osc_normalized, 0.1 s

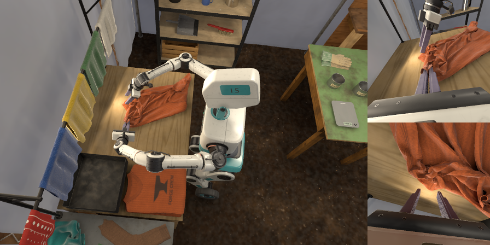R 672 -165 860, 49 10 -87, -29 96 -5, 55. L 615 18 873, 18 -85 -50, -98 -16 -9, 5. Base. Camera 203 672 2304, 3 -46 -89, -98 -18 6

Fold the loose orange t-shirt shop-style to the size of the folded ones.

[0.012, 0.017, -0.057, 0.000, 0.000, 0.000, 0.18, 0.000, 0.000, 0.000, 0.000, 0.000, 0.000, 0.90, 0.000, 0.000, 0.000]
